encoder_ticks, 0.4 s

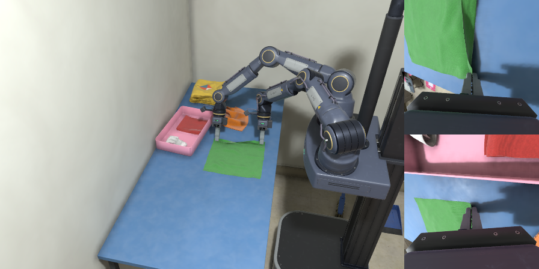R joints 12 77 8 57 -7 48 -8, 609 -141 18, -2 39 -92, 5 -92 -39, 2. L joints -65 102 -36 53 19 68 50, 381 -168 18, -5 39 -92, 5 -92 -39, 2. Torso joints 591. Base. Camera 246 1287 1159, 24 -76 -60, -96 -27 -3
2184,2926,2143,2691,1965,2593,1960,2,1304,3203,1643,2647,2260,2827,2616,2,591,0,0,2048

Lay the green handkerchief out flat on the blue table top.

2134,2901,2097,2713,1942,2590,2019,28,1304,3203,1643,2647,2260,2828,2617,0,591,0,0,2048
